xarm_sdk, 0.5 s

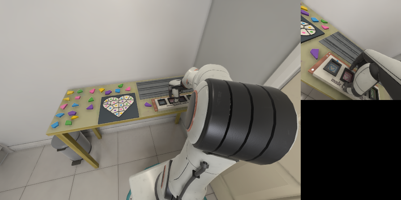R 514 -225 50, 1 0 -100, 99 -13 1, 34, tips 21 27 176, 22 105 178, 9 61 104, -14 56 91, -30 56 82. Base. Camera 18 127 603, 68 -25 -69, -34 -94 0
arm.set_servo_cartesian([513.9, -224.8, 50.2, 179.5, -0.1, 82.7])
arm.set_gripper_position(215)
arm.move_thumb(21.4, 27.2, 176.4)
arm.move_index(21.8, 104.8, 178.4)
arm.move_middle(9.0, 61.1, 104.3)
arm.move_ring(-13.9, 56.2, 90.9)
arm.move_little(-30.4, 56.2, 82.1)
base.move(0.0, 0.0, 0.0)

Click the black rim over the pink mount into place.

arm.set_servo_cartesian([513.8, -224.6, 48.6, 179.5, -0.1, 82.7])
arm.set_gripper_position(150)
arm.move_thumb(21.2, 35.8, 176.6)
arm.move_index(20.8, 96.1, 178.4)
arm.move_middle(8.9, 61.6, 105.3)
arm.move_ring(-13.9, 56.3, 93.0)
arm.move_little(-30.2, 55.8, 84.3)
